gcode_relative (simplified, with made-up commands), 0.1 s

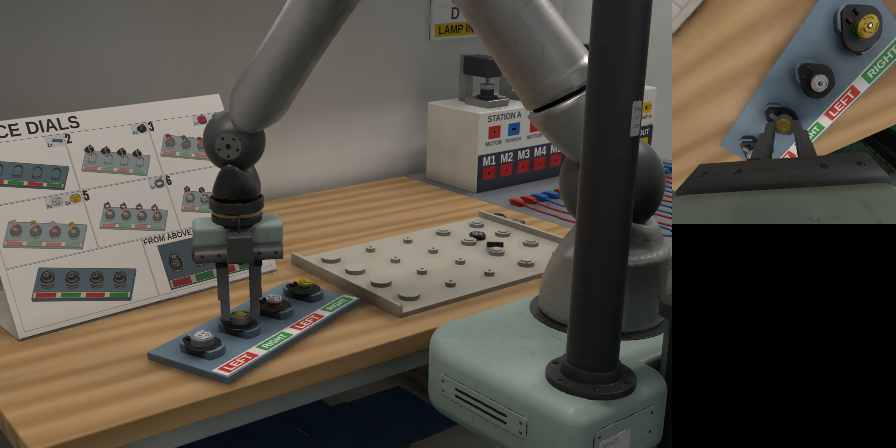R 374 302 46, 0 0 -100, -44 -90 0, 27. Base. Camera -608 863 507, 77 -56 -29, -59 -81 0

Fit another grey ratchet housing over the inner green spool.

G91 G1 X-0.1 Y-0.1 Z-1.2 A0.0 B0.0 C0.0 S16.7
